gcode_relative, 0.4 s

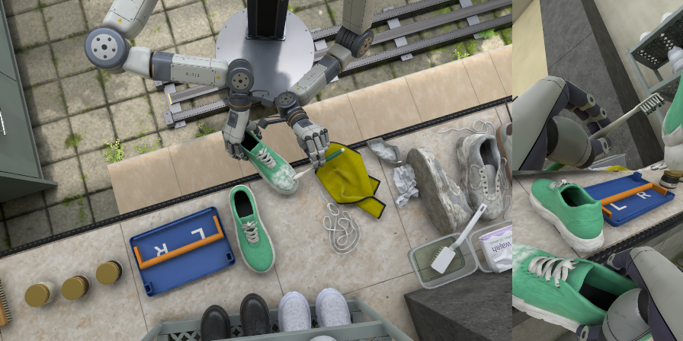R 545 -29 41, 28 42 -86, 83 -55 0, 57, tips 14 12 125, 21 85 126, 4 85 125, -13 83 121, -27 83 109. L 592 160 65, 91 40 -14, -7 -18 -98, 6, tips 14 -34 124, 24 -55 125, 6 -55 124, -10 -43 56, -22 -42 51. Base. Camera 752 -11 1066, -13 0 -99, -5 100 0

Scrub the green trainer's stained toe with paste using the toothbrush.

T1 G91 G1 X0.0 Y0.0 Z0.0 A0.0 B0.0 C0.0 S42.4
T2 G91 G1 X4.4 Y-4.7 Z-0.9 A4.3 B3.9 C1.4 S0.0
T2 M100 (thumb) 1.2 0.4 0.1
T2 M100 (little) -0.3 0.0 1.1
